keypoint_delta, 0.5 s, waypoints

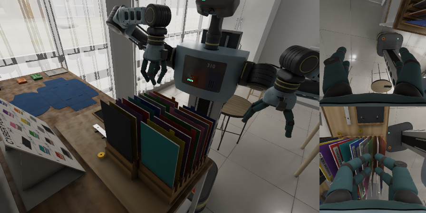R -12 268 605, -4 100 -4, 68 6 73, 8, tips 19 -12 131, 19 12 132, -19 12 132, -19 -12 132. L 384 342 445, 0 100 0, -85 0 53, 112, tips 19 66 131, 19 -66 131, -19 -66 131, -19 66 131. Base. Camera 576, 3 55 84, 100 -5 0

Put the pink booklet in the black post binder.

R514576513490497488496500495t500500500i500500500m500500500r500500500 L500500500500500500500500500 B500500500
